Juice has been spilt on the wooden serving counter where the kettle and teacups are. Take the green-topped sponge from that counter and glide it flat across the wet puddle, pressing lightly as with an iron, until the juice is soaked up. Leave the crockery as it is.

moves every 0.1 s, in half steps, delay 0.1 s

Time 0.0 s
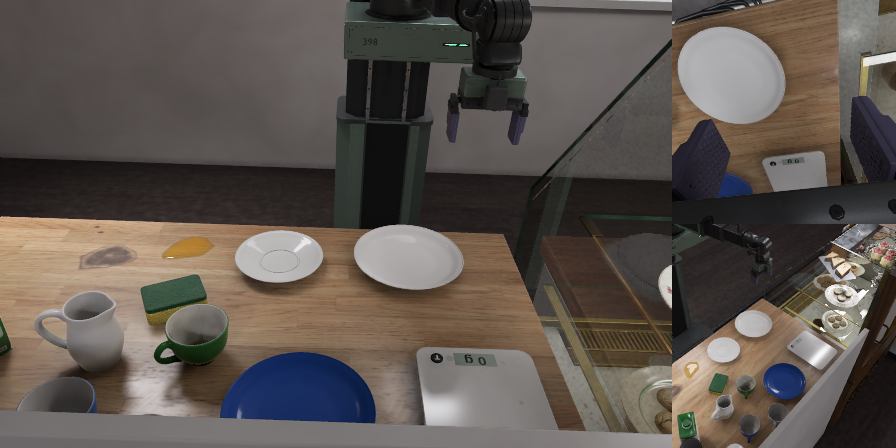C532 R561593463500600500600500497094e557544487

hold
R492500494499494501500
R480500483494486505500
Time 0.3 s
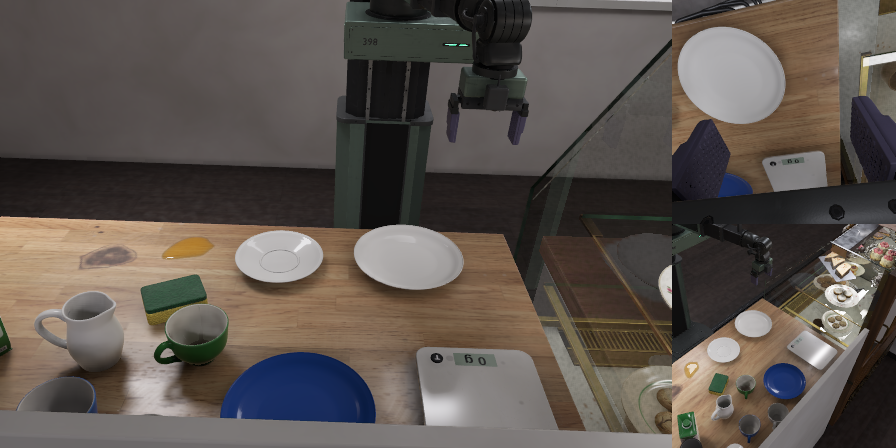C532 R561593463500600500600500497094e557544487

R464500468491478511500
R449498457488470516500
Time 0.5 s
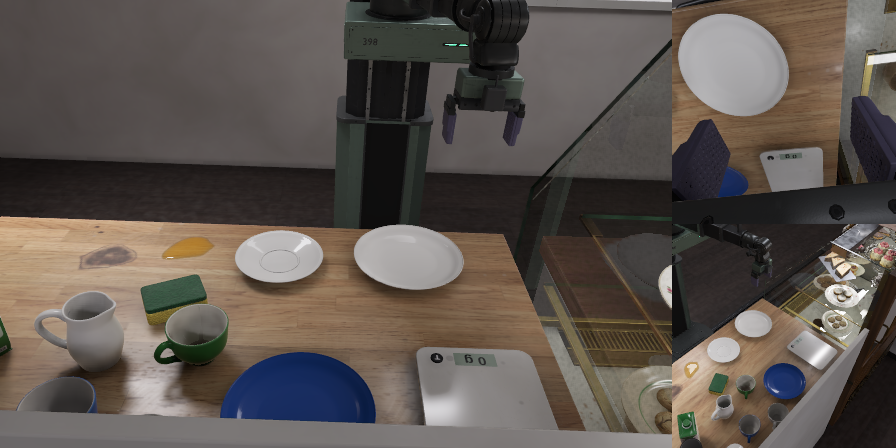C532 R558592460498600497600502505094e556544486

R431496446487458522500
R413492435487450530500
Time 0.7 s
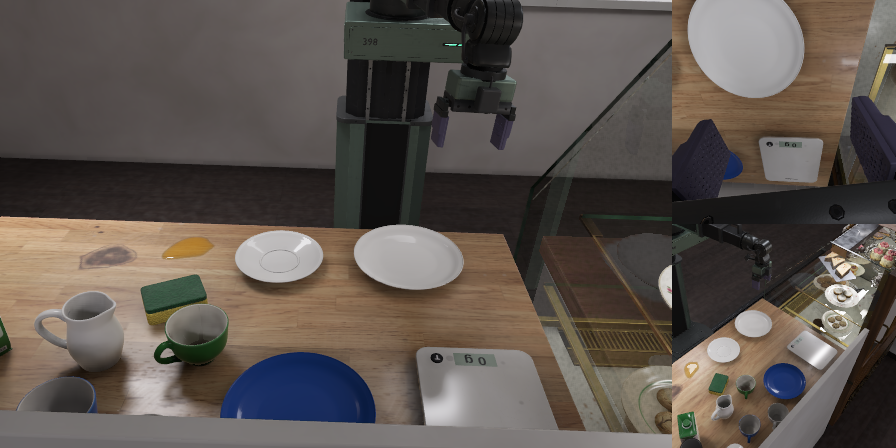C532 R552592455492599491598510518094e553544484

R402488432488446535500
R398484433492444536500
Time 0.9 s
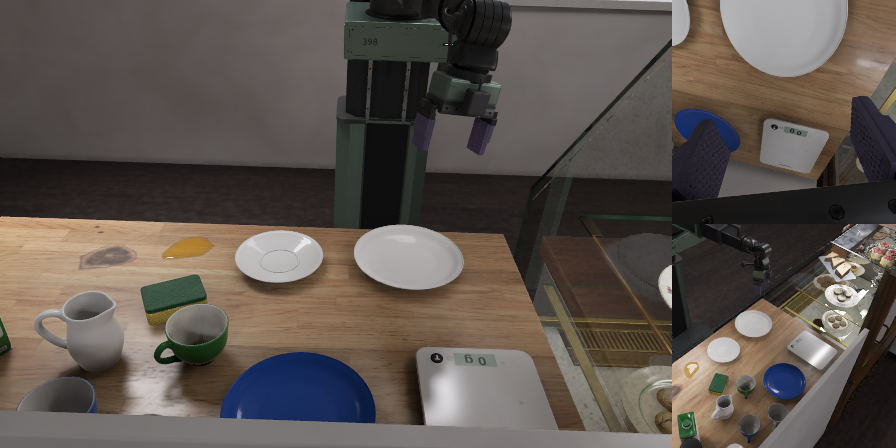C532 R541591447483597484591522536094e549544481

R395480436496444541500
R393478440499448544500
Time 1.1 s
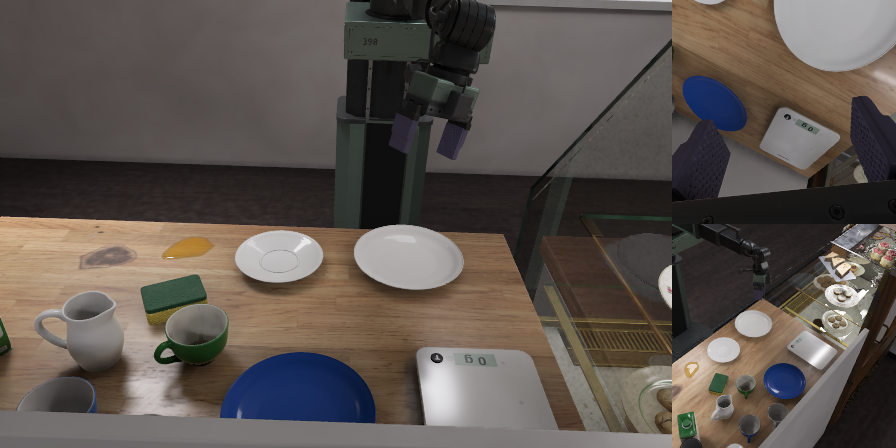C532 R530589440474594477577535553094e544544477

R390474445503450546500
R387472448509450546500
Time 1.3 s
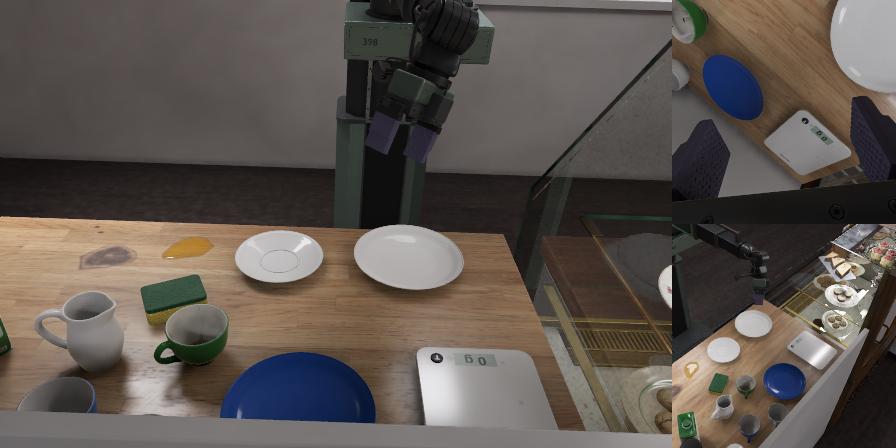C532 R518587434463589472559546567094e538544473

R384470451511452546500
R381466453514456549500
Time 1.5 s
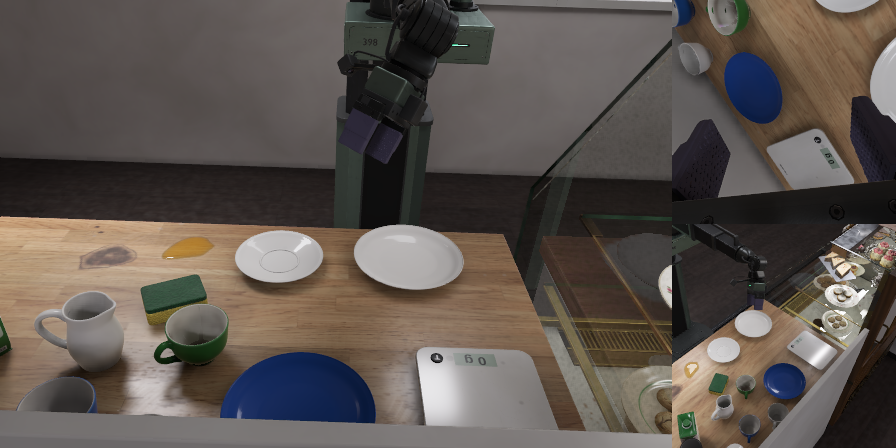C532 R506584428455583467536551578094e531544470

R378466459518458548500
R373464463521462548500
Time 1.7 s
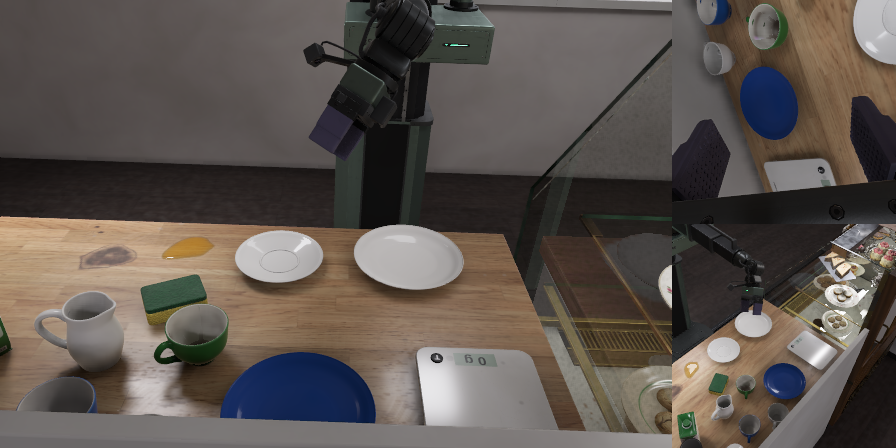C532 R493581424446576464513550585094e524544467

R373464468524466548500
R373466474526470547500
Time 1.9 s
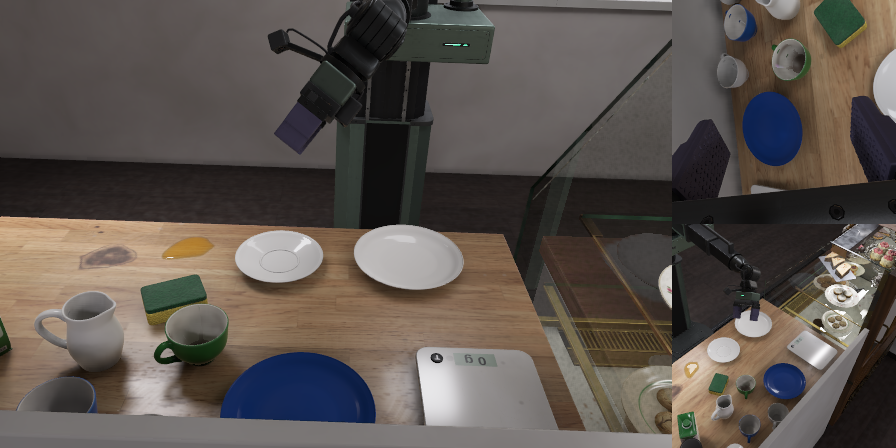C532 R479577420438569462493543590094e515544463

R369468480527474545500
R369468485527476543500
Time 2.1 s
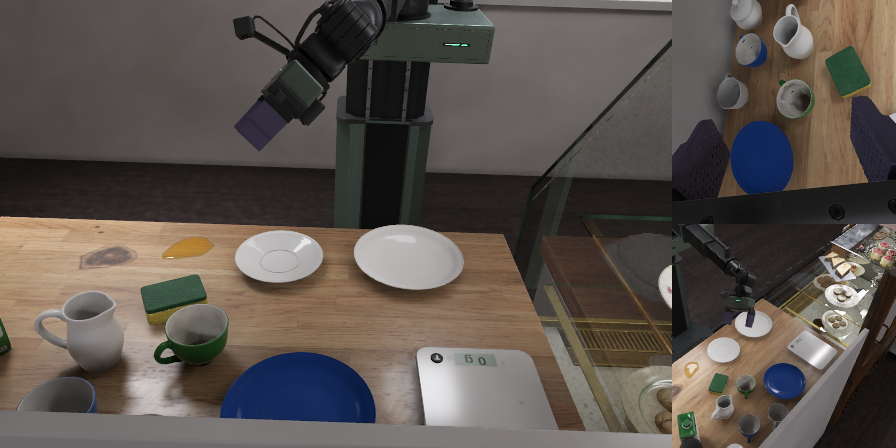C532 R465574417432562461476531592094e506544460

R381472493526482536500
R400476498522488528500
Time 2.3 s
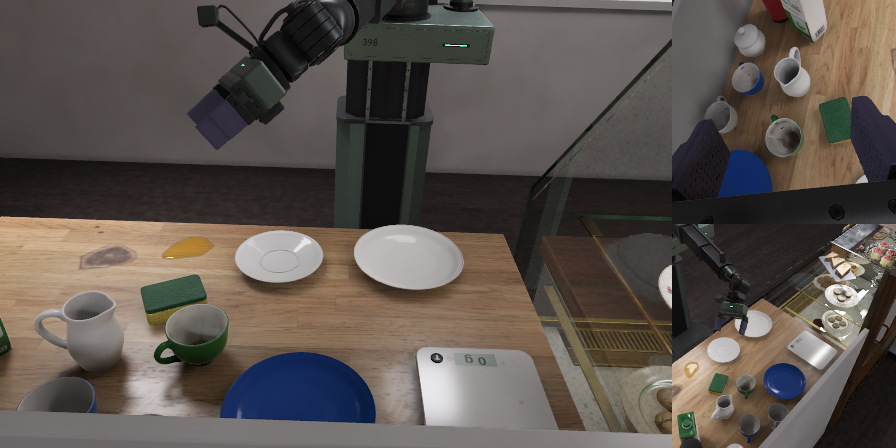C532 R451571416426555461464517592094e496544458

R422480500516492521500
R442486501510496515500
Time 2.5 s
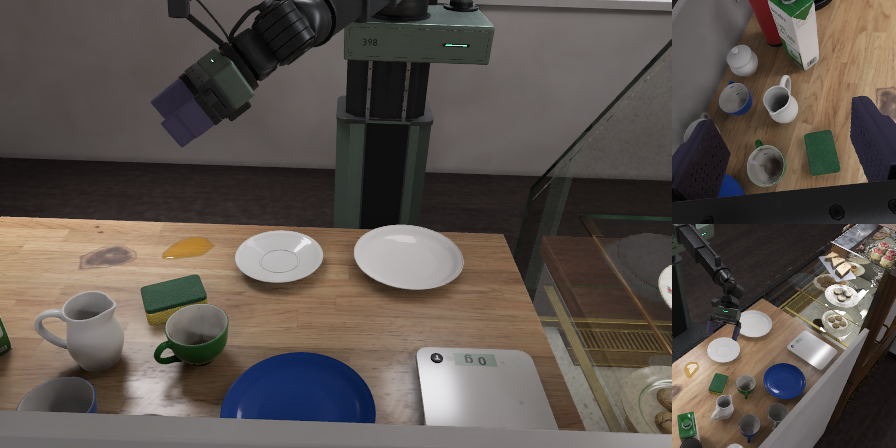C532 R441569415423551462460506591094e488544457

R466492501507498507500
R487496501
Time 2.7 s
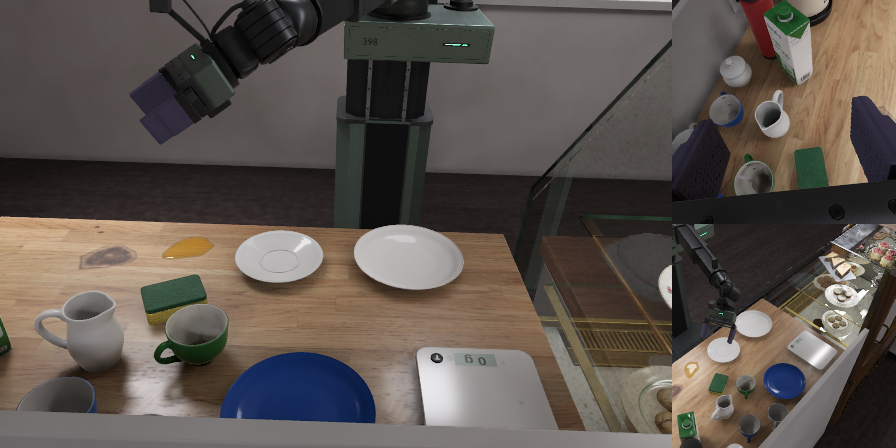C532 R435568416421549463458501591094e483544457

R499498501
hold
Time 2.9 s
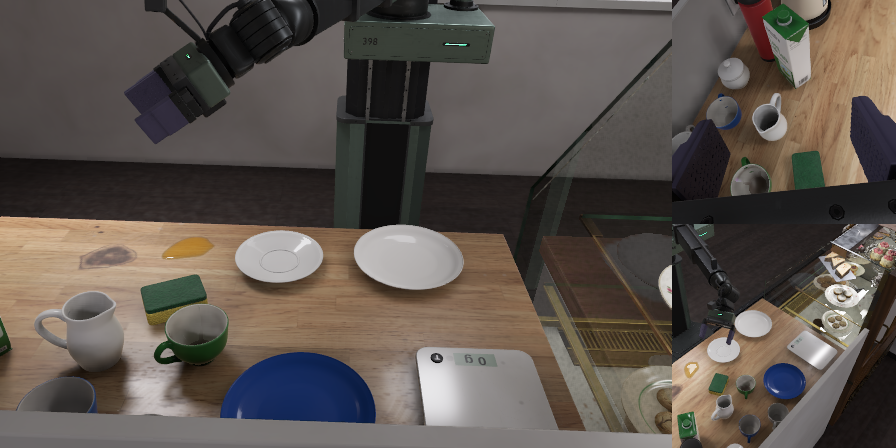C532 R434567416421549463458500591094e482544456

hold
R500504500
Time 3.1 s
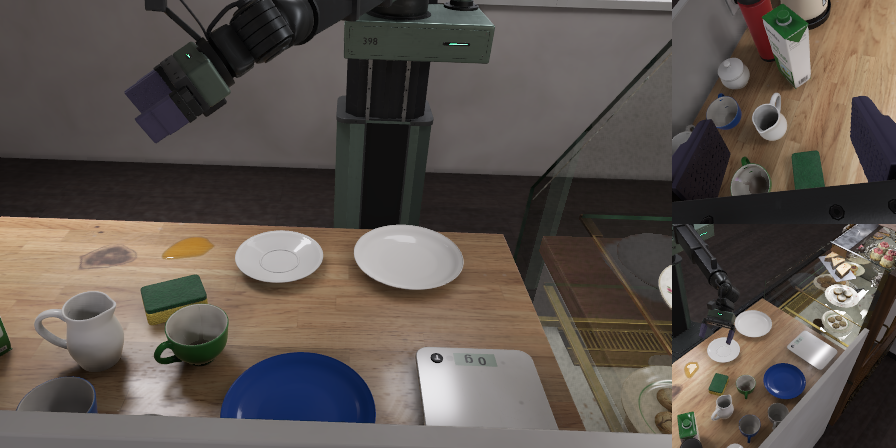C532 R434567416421549463458500591094e482543457

R500510500e500512500
R500518500e500520500
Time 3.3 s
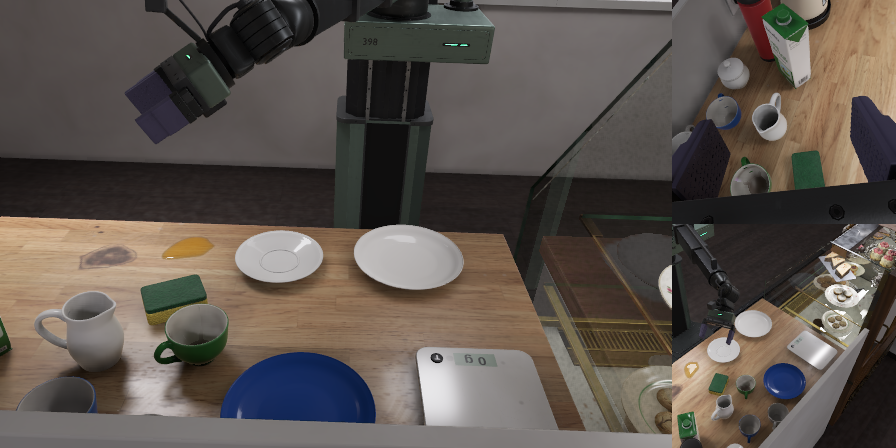C532 R434568416421549463458500591094e482544457

R500526500e500528500
R500534500e500536500
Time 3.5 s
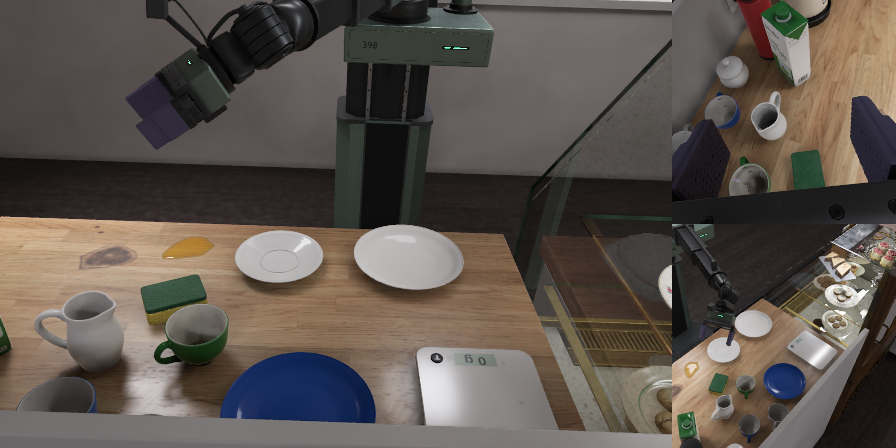C532 R434570416421549463458500591094e482546457

R500544500e499540499
R500552500e499544499
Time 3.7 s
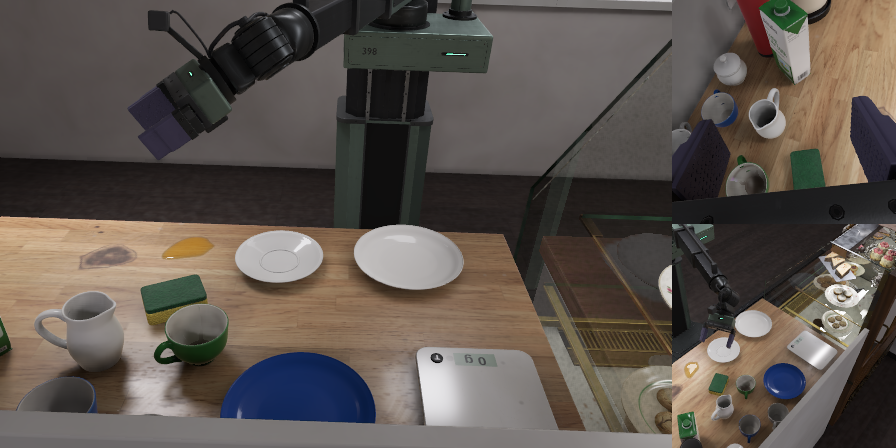C532 R434574416421549463458500591094e482549457

R500554500500500503500e497544497
R500552500e499544499
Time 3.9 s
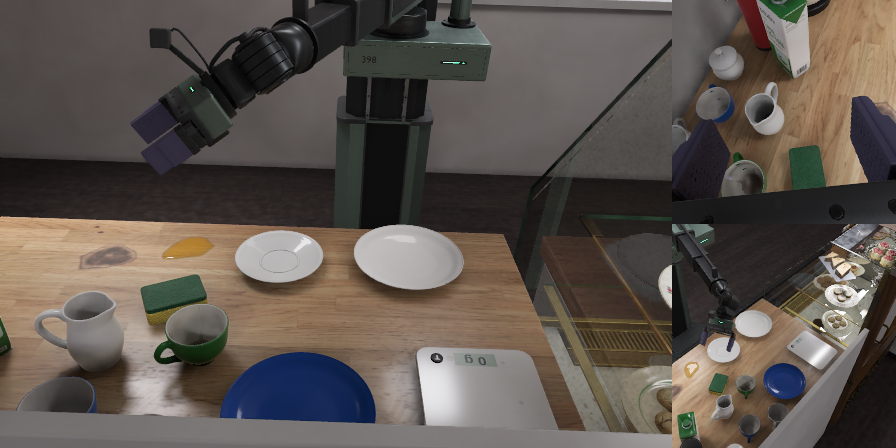C532 R434580416421550464458500591094e482554456

R500552500e499542499
R500550500e499542499
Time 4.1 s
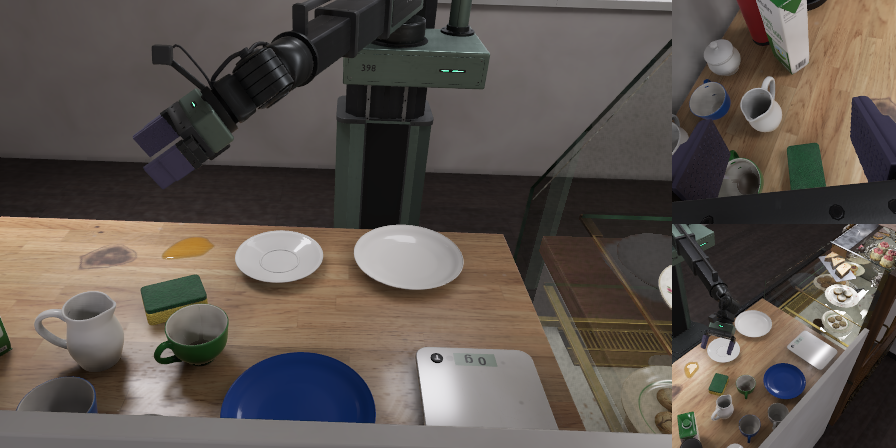C532 R434584416421550464458500591094e482559456

R500552500e499542499
R500552500e499542499
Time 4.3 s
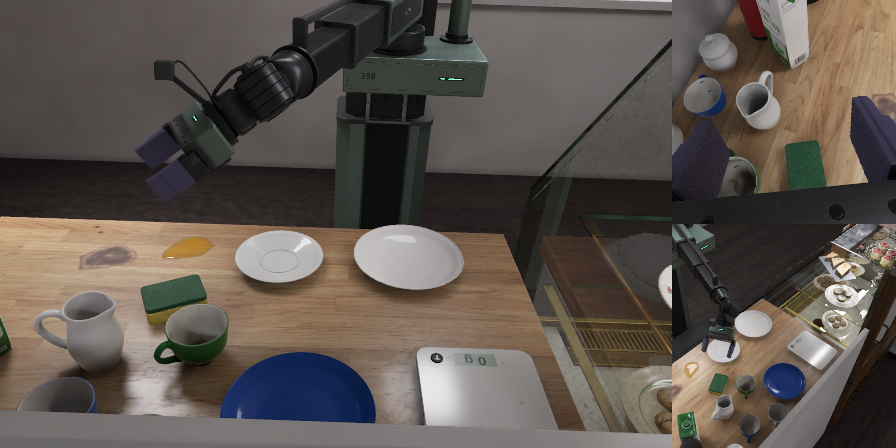C532 R434590416421550464458500591094e482564456

R500550500e499542499
R500550500e499544499
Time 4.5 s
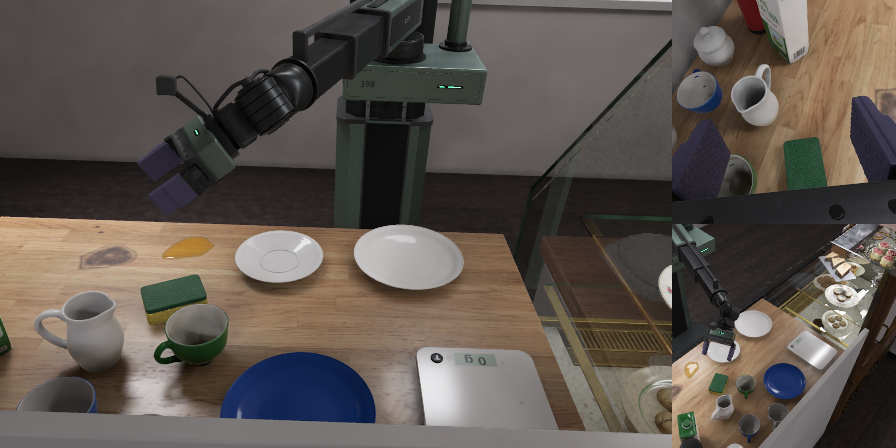C532 R434595416421550464458500591094e482569456

R500552500e499544499
R500552500e499544499
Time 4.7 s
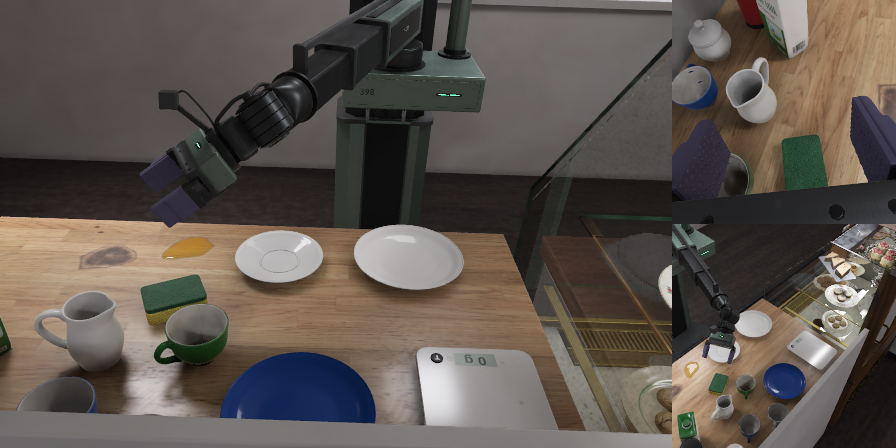C532 R434600416421550464458500591094e482574456

R500550500e499542499
R500550500e500544500
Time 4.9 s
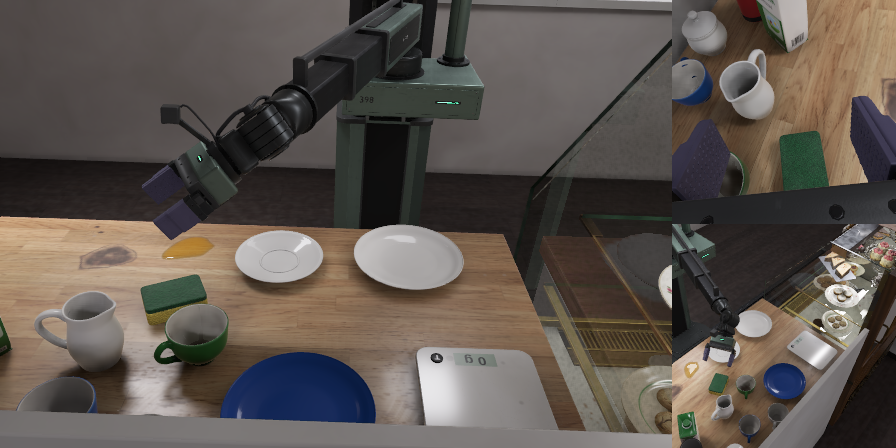C532 R434604416421550464458500591094e482579456

R500552500e499544499
R500550500e499544499
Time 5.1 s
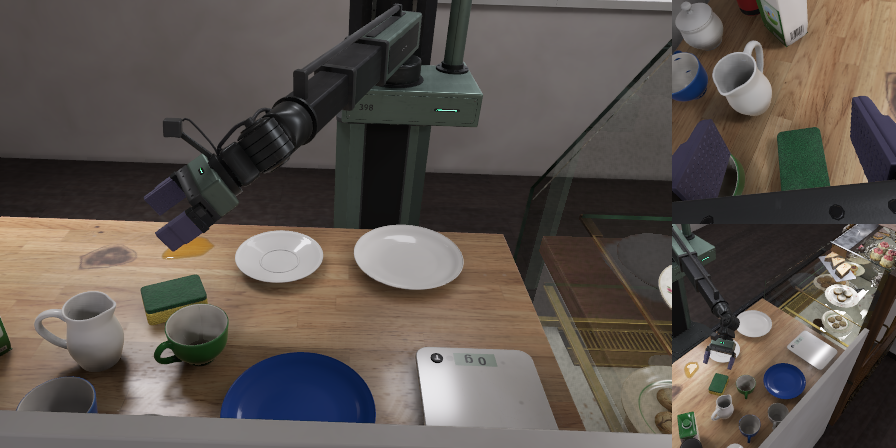C532 R434610416421550464458500591094e482584456

R500552500e499544499
R500552500e499542499
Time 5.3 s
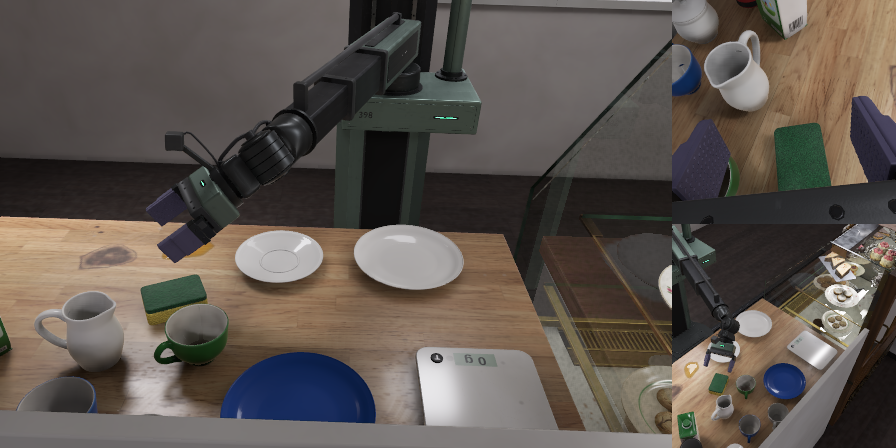C532 R434615416421550464458500591094e482589456

R500550500e500544500
R500548500e500542500
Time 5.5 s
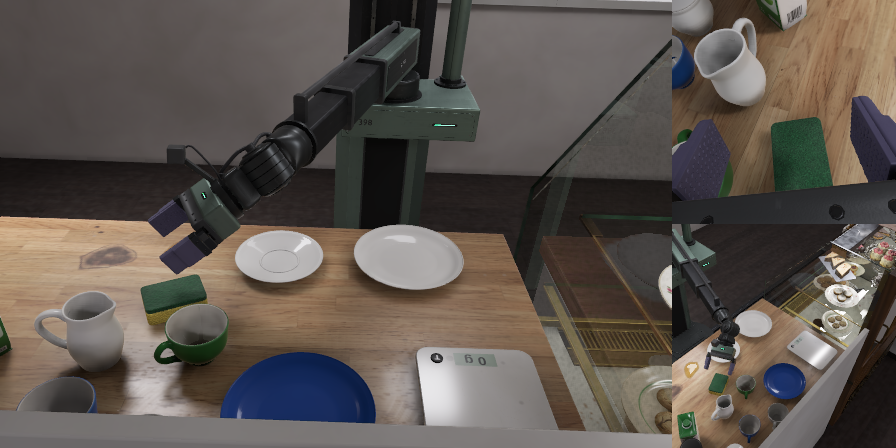C532 R434619416421550464458500591094e482594456

R500550500e500542500
R500550500e500544500
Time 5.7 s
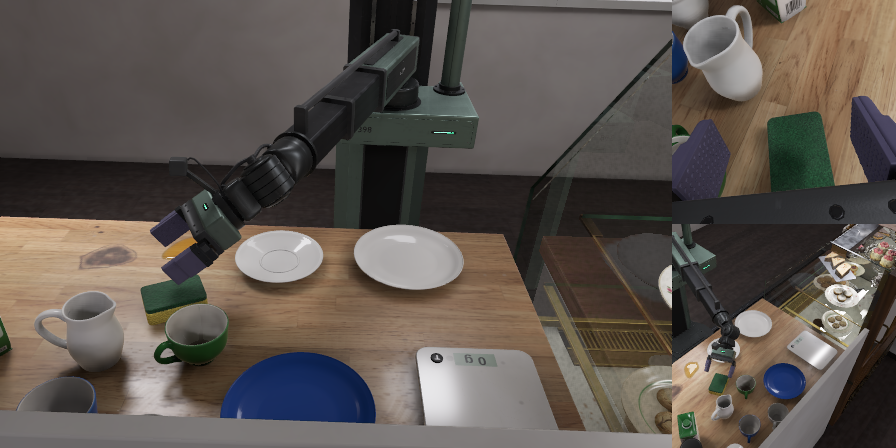C532 R434625416421550464458500591094e482599456

R500544500e500542500
R500538500e503542500
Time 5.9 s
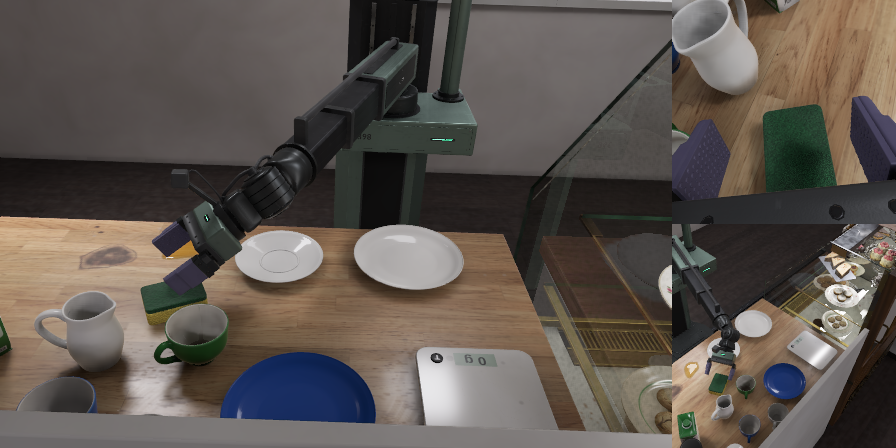C532 R434630416421549464458500591094e482604456

R500528500e501530501
R500516500e500516500
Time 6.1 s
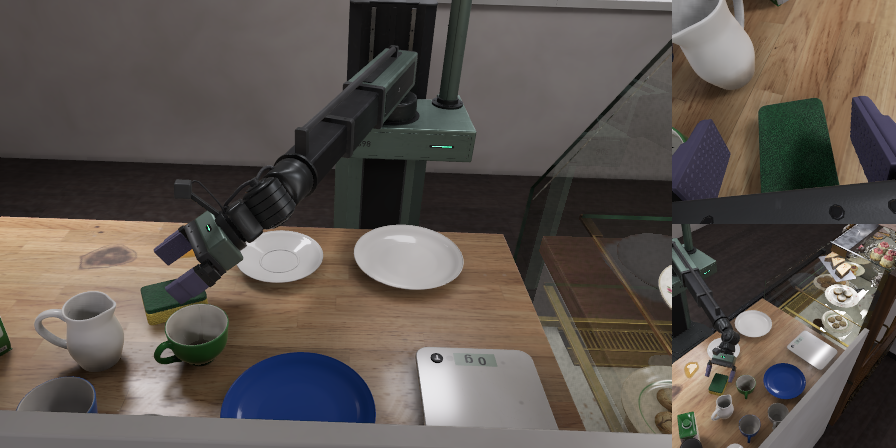C532 R434634416420548463458500591094e482609457

hold
hold
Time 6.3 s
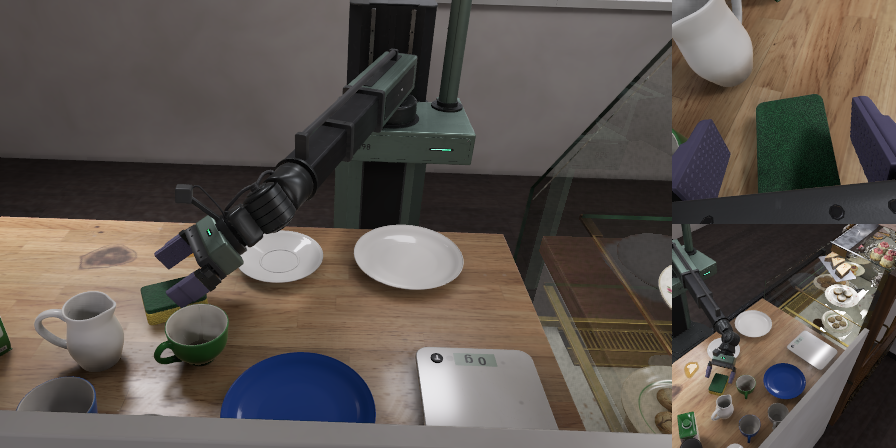C532 R434635416420548463458500591094e482611457

hold
hold
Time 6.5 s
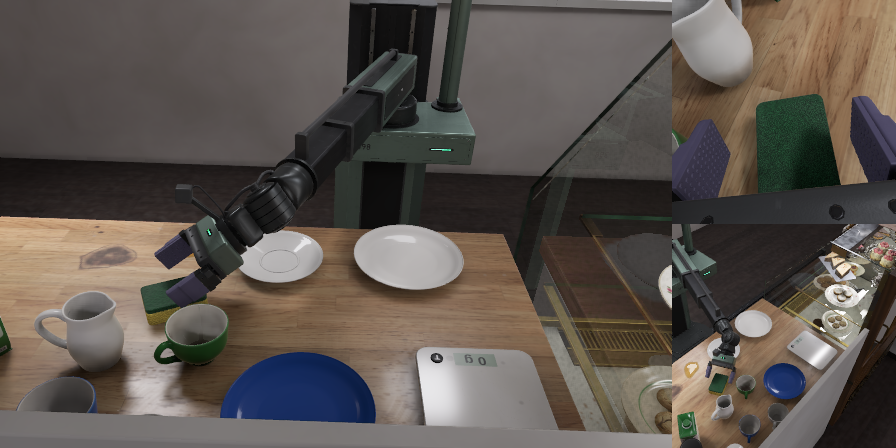C532 R434635416420548463458500591094e482611457

R499510499503500492500
R496522498506500486500
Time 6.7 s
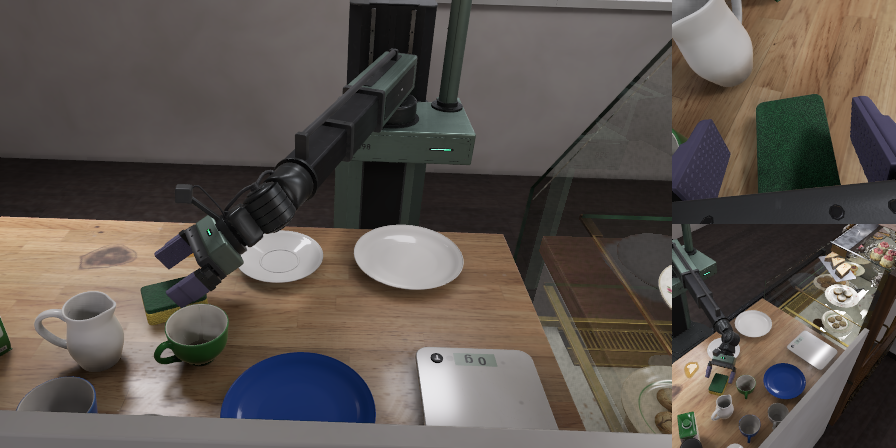C532 R434635416421549463458500591094e482611457

R493526498508500485500
R492528500508500482500
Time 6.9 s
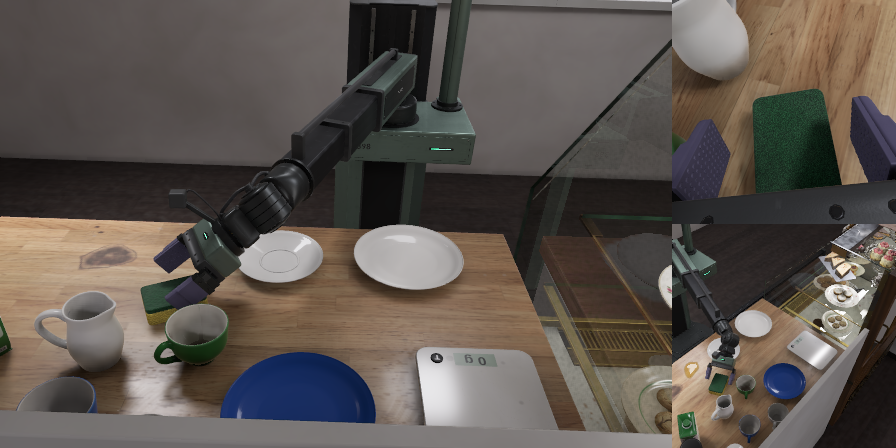C532 R434638416424554465458500591094e481611456

R492528500508500482500
R496522498507500483500
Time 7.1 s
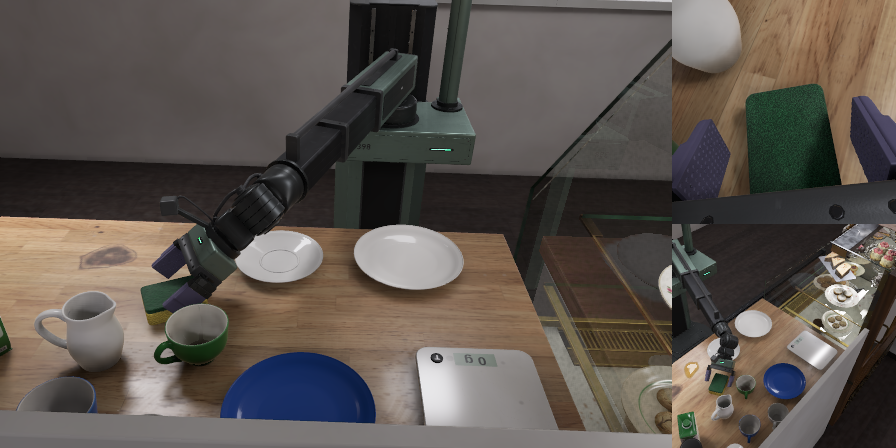C532 R433641416428560467458500591094e478611455

R499514499505500490500
hold
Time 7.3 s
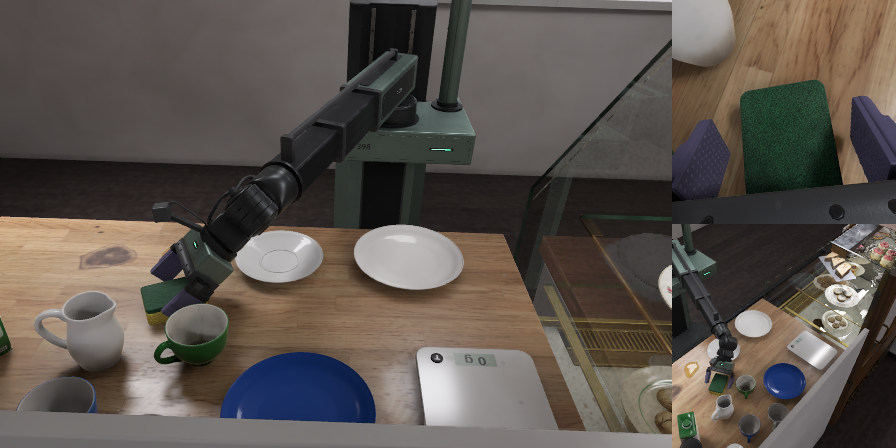C532 R432643415431565468458500591094e476611454

hold
hold
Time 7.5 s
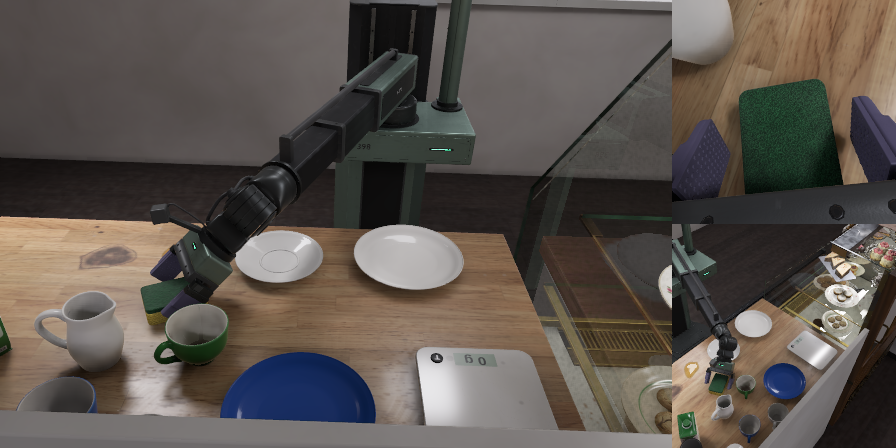C532 R432643415431565468458500591094e475611453

R500500500500500500460
R500500500500500500460
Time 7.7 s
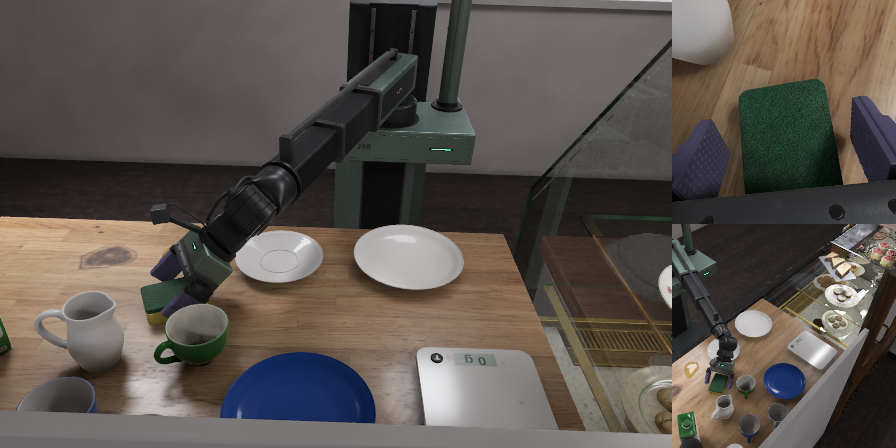C532 R432643415431565468458500591094e475611453

R500500500500500500460
hold
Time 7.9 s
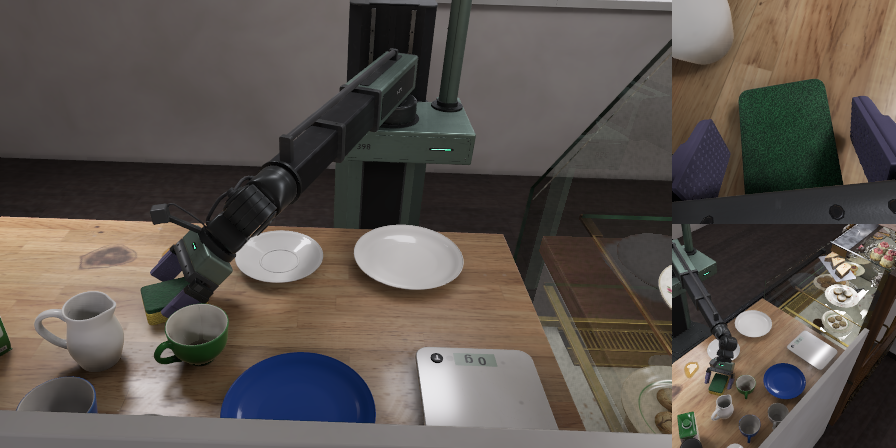C532 R432643415431565468458500591094e475611453

R500500500500500500460
R500500500500500500466
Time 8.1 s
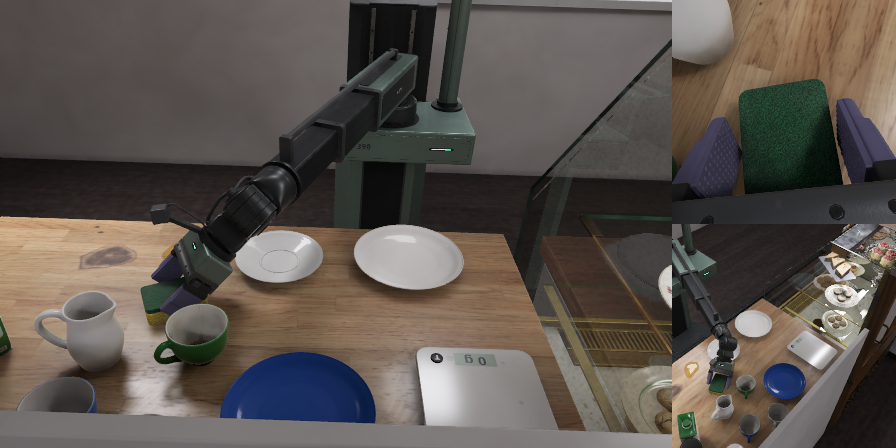C532 R432643415431565468458500591067e475611453

hold
R500500500
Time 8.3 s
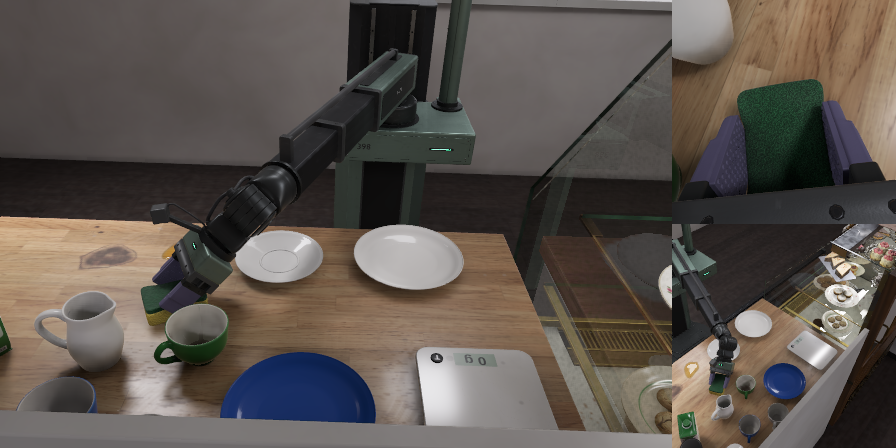C532 R432643415431565468458500591055e475611453

hold
hold
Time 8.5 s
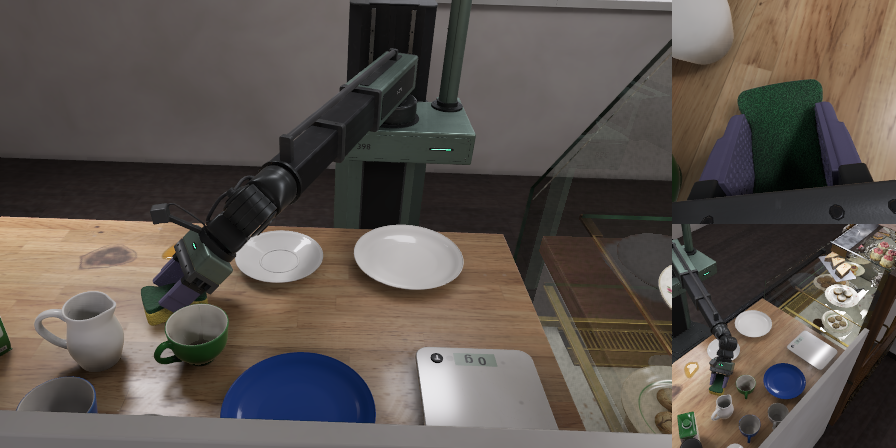C532 R432643415431565468458500591043e476611453

hold
hold
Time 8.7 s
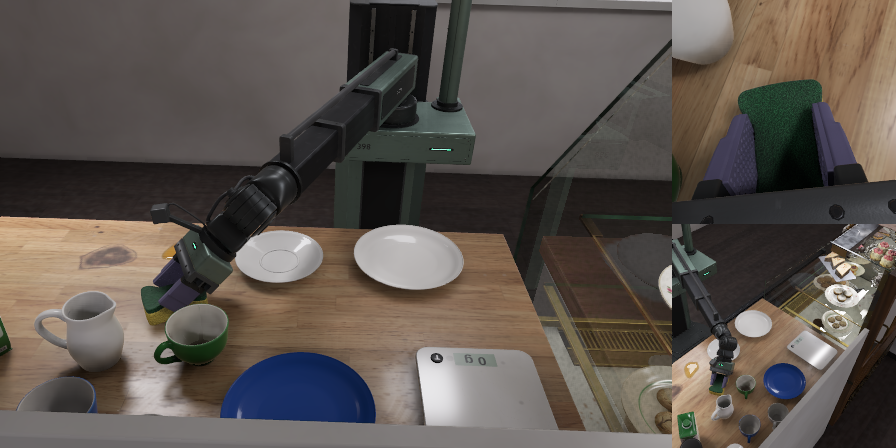C532 R432643415431565468458500591042e476611453

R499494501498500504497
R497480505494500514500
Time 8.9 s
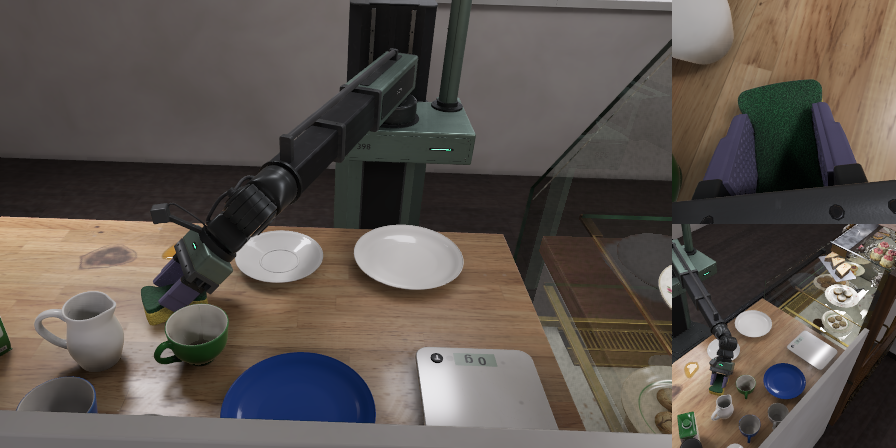C532 R432643415431565468458500591041e476611453

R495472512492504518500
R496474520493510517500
